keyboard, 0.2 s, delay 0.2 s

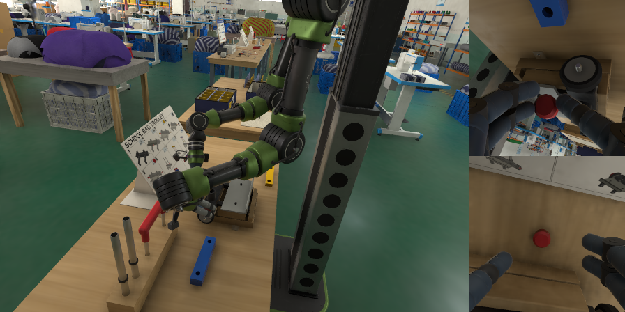R -112 616 868, -3 100 2, -12 -2 99, 67, tips 0 -43 145, 12 42 147, -12 42 147. L -53 556 642, 54 71 46, -79 24 56, 17, tips 0 17 144, 12 -15 145, -12 -18 147. Base. Camera 685, 3 49 87, 100 -7 0

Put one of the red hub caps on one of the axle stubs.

R> r1 L> a1 f20 w4 i2 q3 l2 x15
